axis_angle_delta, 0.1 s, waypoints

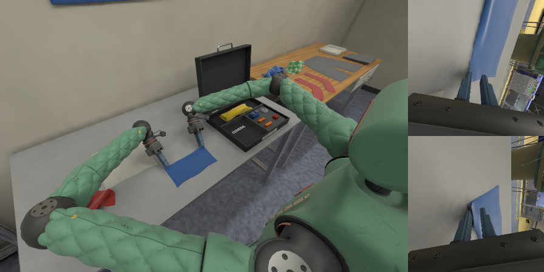R 688 -54 28, -70 14 -70, -71 0 71, 18. L 689 175 29, -70 -14 -70, -71 0 70, 18. Base. Camera 144 409 772, 54 -48 -69, -64 -77 4

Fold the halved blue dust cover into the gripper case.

right position: 1.4 0.0 0.3
left position: 1.6 0.0 0.3; rotation: 0.35 -0.87 -0.35 0.2
base: 0.0 -0.1 0.0
